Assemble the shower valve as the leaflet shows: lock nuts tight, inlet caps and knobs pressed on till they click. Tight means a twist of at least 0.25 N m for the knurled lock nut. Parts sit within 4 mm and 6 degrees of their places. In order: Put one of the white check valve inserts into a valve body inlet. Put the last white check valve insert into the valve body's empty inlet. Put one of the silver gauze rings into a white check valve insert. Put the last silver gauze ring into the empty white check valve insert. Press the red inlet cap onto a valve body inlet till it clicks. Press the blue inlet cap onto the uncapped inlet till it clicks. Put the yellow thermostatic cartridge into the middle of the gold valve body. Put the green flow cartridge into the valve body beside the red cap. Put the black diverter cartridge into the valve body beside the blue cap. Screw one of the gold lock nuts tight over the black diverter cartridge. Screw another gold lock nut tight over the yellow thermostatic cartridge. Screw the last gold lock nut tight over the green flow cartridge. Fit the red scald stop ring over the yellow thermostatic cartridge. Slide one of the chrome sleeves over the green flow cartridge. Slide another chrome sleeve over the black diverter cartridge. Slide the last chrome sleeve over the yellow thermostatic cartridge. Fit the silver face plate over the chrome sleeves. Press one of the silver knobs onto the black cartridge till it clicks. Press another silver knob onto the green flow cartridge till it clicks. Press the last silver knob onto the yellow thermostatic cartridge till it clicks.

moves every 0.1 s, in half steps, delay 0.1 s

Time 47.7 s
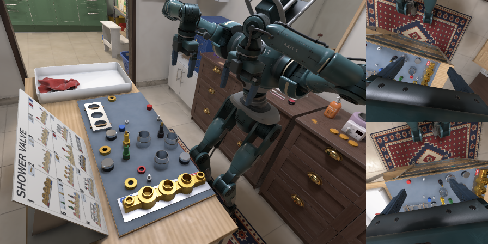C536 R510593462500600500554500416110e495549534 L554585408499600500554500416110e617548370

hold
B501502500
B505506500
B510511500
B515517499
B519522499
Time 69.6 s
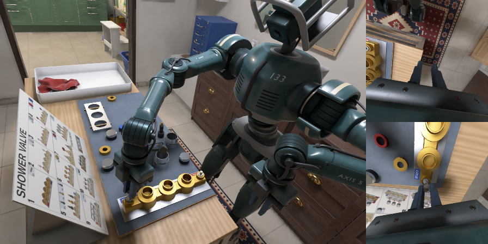C536 R478642345492599491575500433015e502578422 L567629332500600500553500415024e636570302

R498510504
R499508502
R500510500
R498512499
R500508500
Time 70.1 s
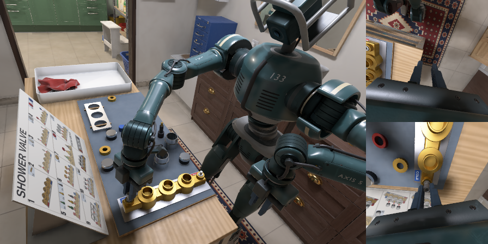C536 R478644346492599491575500433015e502580422 L567629332500600500553500415024e636570302

R500504500
hold
hold
R501510498
R500520500
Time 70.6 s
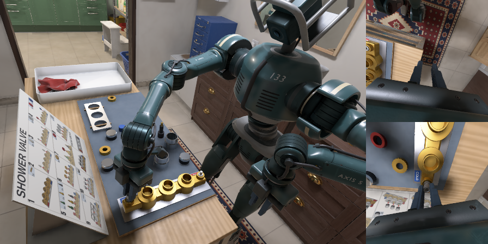C536 R478645346492599491575500433015e502580422 L566629332500600500553500415024e636570302

R500518500
R500506500500500500514
R500500500
hold
R500496500
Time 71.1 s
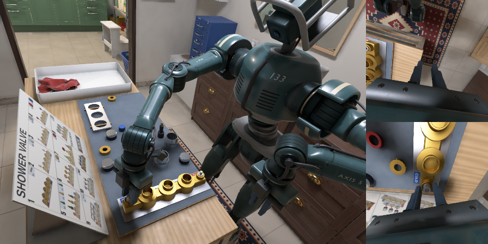C536 R478648345492599491575500433029e503582421 L566629332500600500553500415024e636570302

R499494502
R499476506
R496458516500504500500
R492452537501514498500
R487460561502524496500
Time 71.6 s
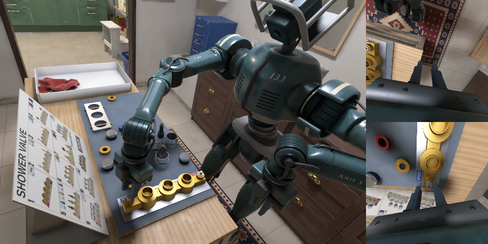C536 R477642348491599491573501432029e500579424 L567629332500600500553500415024e636570302

R482474583502530496500
R479488597503534495500
R478496604505538496500
R477498605505538496500
R477498605503536495500
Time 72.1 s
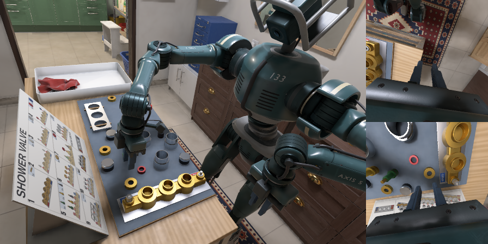C536 R473637371492600496550500413029e487573445 L566629332500600500553500415024e636570302

R477498605503536495500
R477498605503538495500e484488593
R478498604503538495500
R478498604501536494500
R479498602500536496500
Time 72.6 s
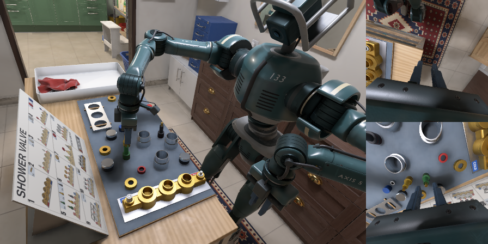C536 R466636402496600499514500401029e481571475 L567629332500600500553500415024e636570302

R477498601500536496500
R478500599503536495500
R480506591503532495500
R485514578500528496500
R490520551499518497500
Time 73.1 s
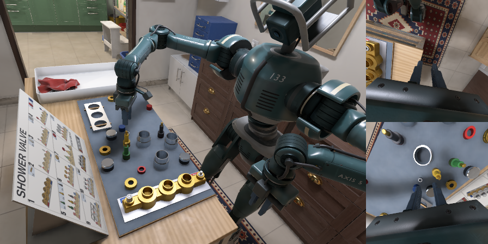C536 R461636425499600500486500401029e484571494 L567629332500600500553500415024e636570302

R494520524
R498512508502502501500
R499504502
hold
hold
hold
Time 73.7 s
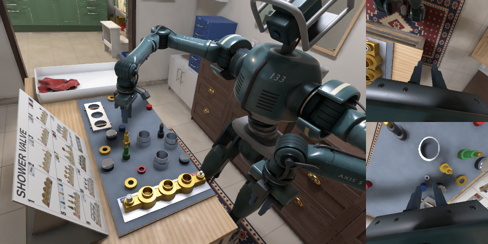C536 R460639430500600500480500402029e485573500 L567629332500600500553500415024e636570302

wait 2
R501520498
R501542498e498508495
R502558501
R500560500
R500560500
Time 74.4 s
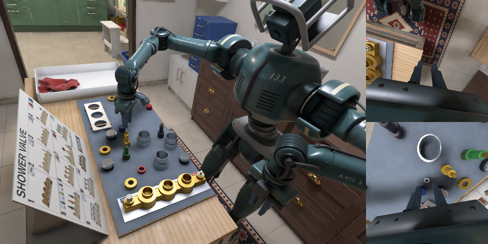C536 R461647430500600500480500402029e485575498 L566629332500600500553500415024e636570302

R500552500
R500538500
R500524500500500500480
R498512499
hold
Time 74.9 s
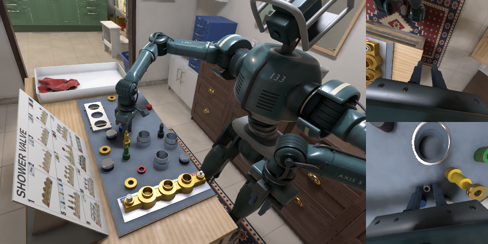C536 R461659430500600500480500402024e484580496 L566629332500600500553500415024e636570302

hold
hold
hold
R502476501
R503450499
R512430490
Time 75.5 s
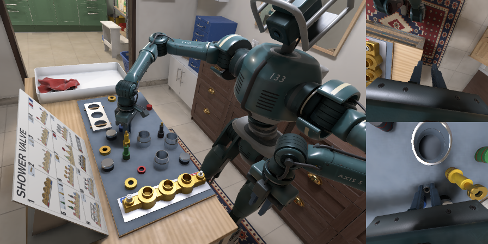C536 R461658430500600500480500402016e484579497 L566629332500600500553500415024e636570302

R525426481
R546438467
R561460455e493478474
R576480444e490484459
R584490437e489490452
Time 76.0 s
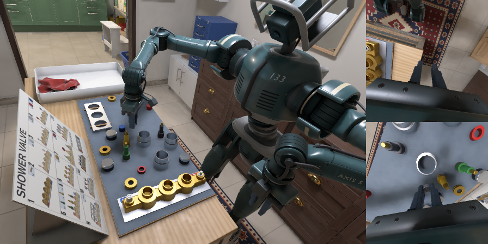C536 R469642423499600500480500402016e484573495 L567629332500600500553500415024e636570302

R587496435e489494438
R587496435
R589496436
R589496436
R588496433
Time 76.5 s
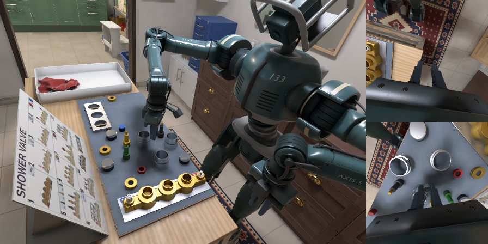C536 R495640404499600500480500402016e481571474 L567629332500600500553500415024e636570302

R587496435
R587496435
R587496435
R587496435
R587498437500500500500e534494407
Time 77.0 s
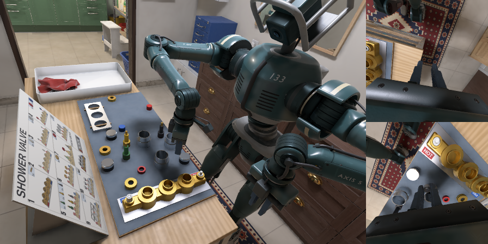C536 R516638388500600500480500402016e484572455 L566629332500600500553500415024e636570302

R576506444 Le500496500
R561512455
R538518470
R519522485
R505512494
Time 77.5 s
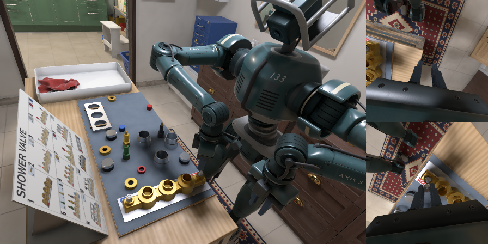C536 R534640375500600500480500402016e492572435 L567629332500600500553500415024e636569302

hold
hold
hold
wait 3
R500504500
R499508497
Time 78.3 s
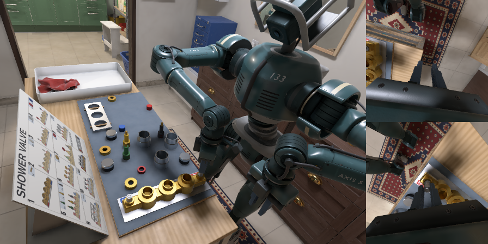C536 R534642374500600500480500402016e492573434 L567629332500600500553500415024e636569302

R499514497
R500516500
hold
hold
R500500500
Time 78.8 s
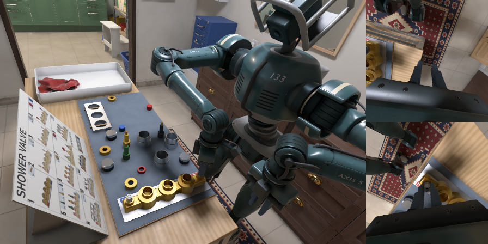C536 R534645374500600500480500402016e493574434 L567629332500600500553500415024e636569302

hold
R498502499
R500512500
R500520500
R500516500
R500506500500500500513
R500500500
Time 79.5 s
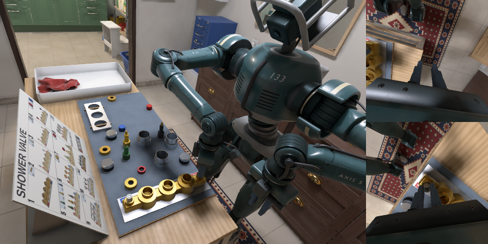C536 R534648374500600500480500402016e493576434 L567629332500600500553500415024e636569302

hold
hold
R500494500
R499476502
R497454505
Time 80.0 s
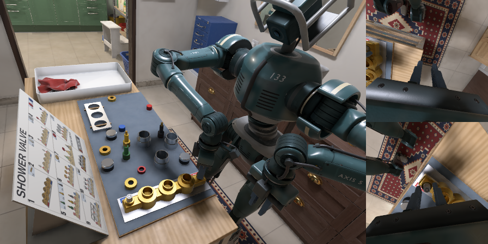C536 R534647374500600500480500402029e493575434 L567629332500600500553500415024e636569302

R489438521500496500500
R479436541500492500514
R467454564500490500500
R458480582501488498500
R453496593501488498500
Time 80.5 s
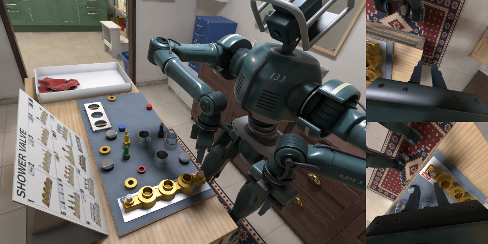C536 R529633385500600499486499401043e486568449 L567629332500600500553500415024e636569302

R452504594502488501500
R452506594502488501500
R452506594501488498500
R451506596501488498500
R451508596502486501500
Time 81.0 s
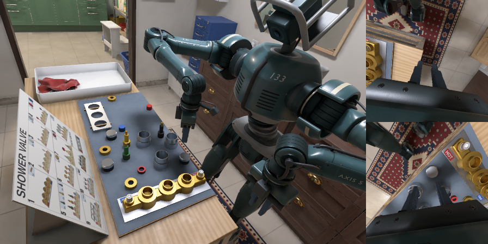C536 R517634407500600499496499400043e482569473 L567629332500600500553500415024e636569302

R452508594502486501500
R452506594500488500500
R452506594500490500500
R452506594502488501500
R452506594502488501500
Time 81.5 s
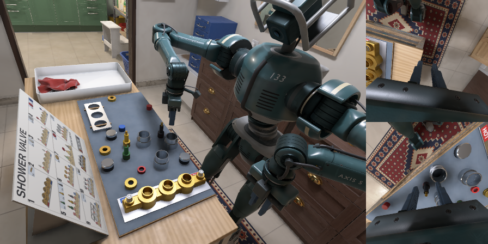C536 R504635433500600499508499400043e488572506 L566629332500600500553500415024e636569302

R450506593500488500500
R450506593500488500500
R452506594500488500500
R452506594502488501500
R450508593502486501500
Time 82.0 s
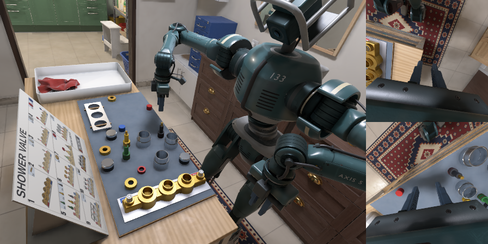C536 R491637458500600499519499402043e506575532 L566629332500600500553500415024e636569302

R451514592500486500500
R455522587500488500500e555510533
R465538568502490501500e537508519
R475548544501492503500e519506507
R486544522e504502502
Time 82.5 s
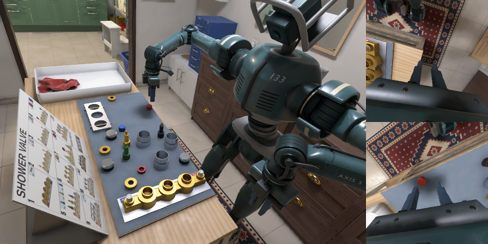C536 R480642481501600500529500404043e521577543 L567629332500600500553500415024e636570302

R495530509500498500500
R500516500
hold
hold
hold
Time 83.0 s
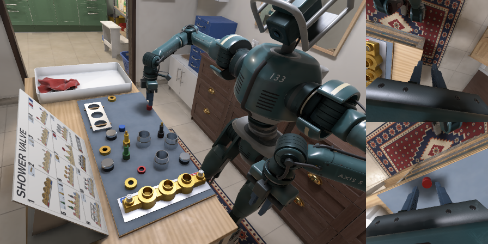C536 R478650484500600500532500405043e521577543 L567629332500600500553500415024e636570302

hold
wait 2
R500514500
R500530500
R500536500
R499532502
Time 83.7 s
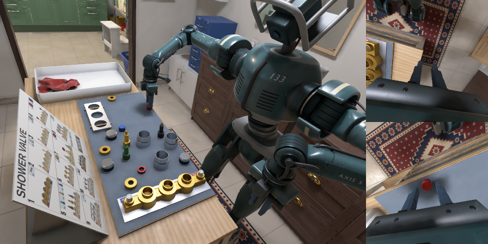C536 R478654484500600500532500405043e520577542 L567629332500600500553500415024e636570302

R500524500
R500514500500500500475
R500508500
hold
hold
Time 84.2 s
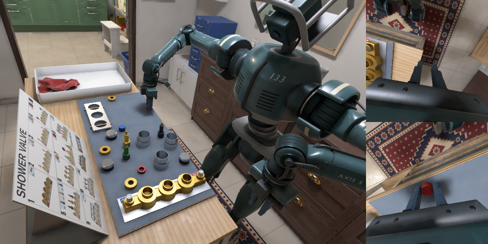C536 R478658484500600500532500405027e519577541 L567629332500600500553500415024e636570302

hold
hold
R500476500
R501452498
R509430487
R517422471
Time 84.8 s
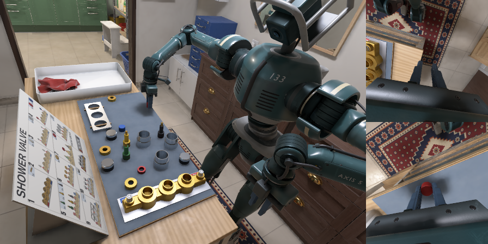C536 R478653484500600500532500405026e520577542 L566629332500600500553500415024e636570302

R528434445
R539456423
R546476411
R548488406
R551494405500498500500e425486437 Le502500501
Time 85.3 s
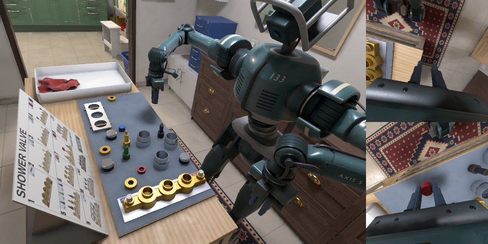C536 R487639466500600500531500405026e509576535 L567629332500600500553500415024e636570302

R551494405e425480423
R548490406500500500500
R550492407
R548492406
R549492404500500500500
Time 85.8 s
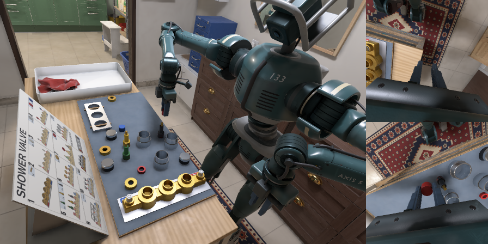C536 R499637443500600500532501405026e494572517 L567629332500600500553500415024e636570302

R549492404
R550494407e466488379
R549492404e476484380
R549492404
R549492404
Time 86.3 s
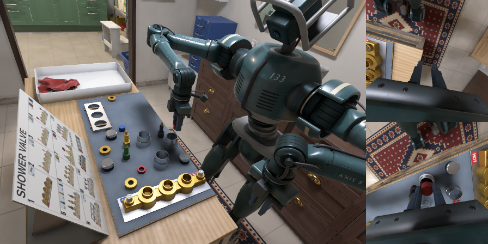C536 R512635417500600500532501405026e482569484 L566629332500600500553500415024e636570302

R548492406
R548492406
R548494406
R548498406
R547504409e540500401
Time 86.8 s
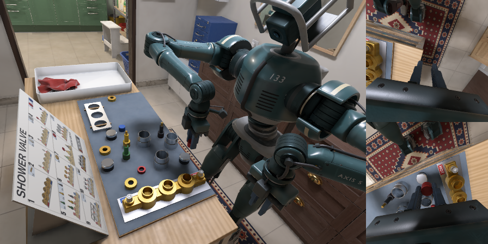C536 R526633392500600501532501405026e485569453 L566629332500600500553500415024e636570302

R538522425 Le500494500
R527538447
R512538472
R503530490
R498516499
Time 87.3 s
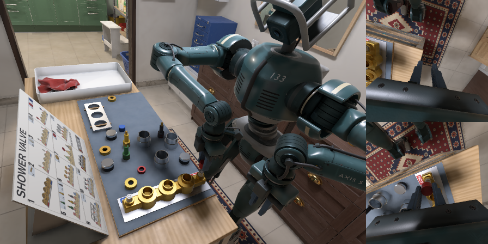C536 R535639374500600500532500405026e492571435 L566629332500600500553500415024e636569302

hold
R500500500
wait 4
R498502499
R499508497
R499514497
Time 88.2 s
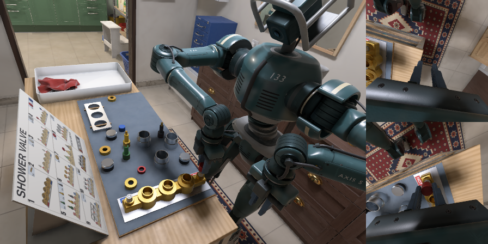C536 R534641374500600500532500405026e493573434 L567629332500600500553500415024e636569302

R501518498
R500512500
hold
hold
hold
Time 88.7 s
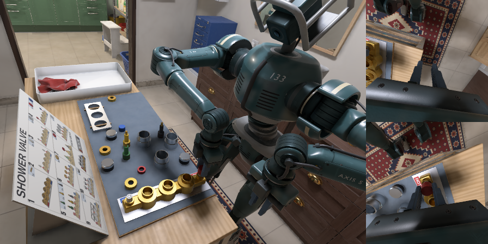C536 R534644374500600500532500405026e493574434 L567629332500600500553500415024e636569302

R500512500
R500524500
R500526500
R500520500
hold
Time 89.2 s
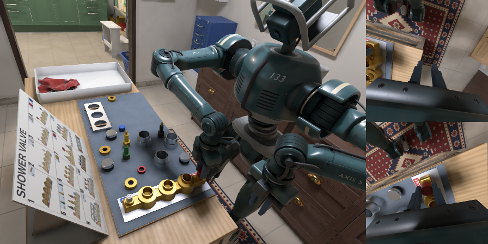C536 R534647374500600500532500405026e493576434 L567629332500600500553500415024e636569302

hold
R500508500
R500502500
hold
hold
R500500500502500501514
